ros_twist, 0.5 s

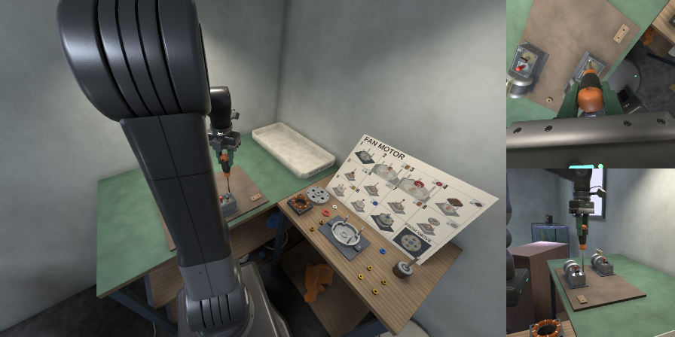R 444 -119 1099, 1 0 -100, -65 -76 -1, 31. Camera -90 -29 1528, 71 -26 -66, -35 -94 0

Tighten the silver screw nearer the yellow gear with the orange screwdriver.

twist: {linear: {x: 0.003, y: 0.004, z: 0.000}, angular: {x: 0.01, y: 0.00, z: -2.18}}
gripper: {position: 0.000}
